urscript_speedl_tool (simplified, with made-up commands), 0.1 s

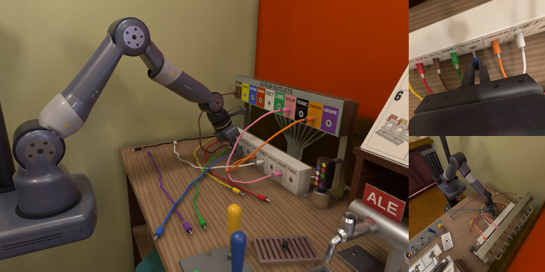R 125 402 1015, 46 86 20, 40 0 -92, 13. Base. Camera 1335, 0 32 95, 100 0 0

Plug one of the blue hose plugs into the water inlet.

speedl(in_tool([0.027, 0.002, 0.017, 0.00, 0.00, 0.00]), a=5)
rq_move(255)
set_base([0.000, 0.000, 0.00])
